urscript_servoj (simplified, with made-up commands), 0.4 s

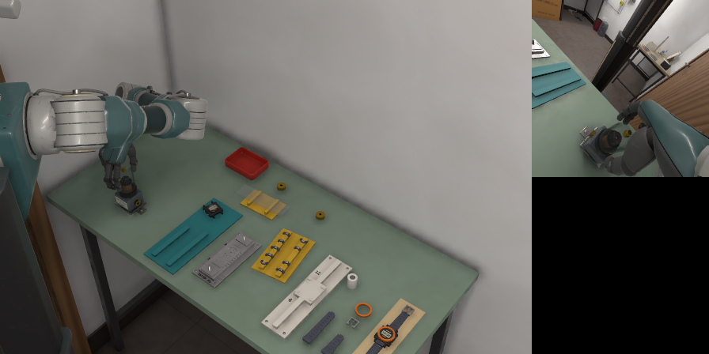R joints 52 35 -77 68 97 -88 -122, 450 -151 904, 0 0 -100, -87 49 0, 66, tips 15 7 124, 24 87 125, 6 87 125, -10 40 66, -22 39 59. Torso joints 895. Base. Camera -1029 -466 2241, 73 -3 -68, -6 -100 -2
servoj([0.9057, 0.6057, -1.3504, 1.1946, 1.6939, -1.5389, -2.1290])
rq_move(80)
set_thumb([0.015, 0.007, 0.124])
set_index([0.024, 0.087, 0.125])
set_middle([0.006, 0.087, 0.125])
set_ring([-0.010, 0.040, 0.066])
set_little([-0.022, 0.039, 0.059])
set_torso([0.895])
set_base([0.000, 0.000, 0.0000])

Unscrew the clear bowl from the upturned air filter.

servoj([0.7190, 0.8500, -1.2127, 1.4723, 1.7408, -0.9990, -1.4131])
rq_move(82)
set_middle([0.006, 0.088, 0.125])
set_little([-0.021, 0.039, 0.060])
set_base([0.000, 0.000, -0.0001])
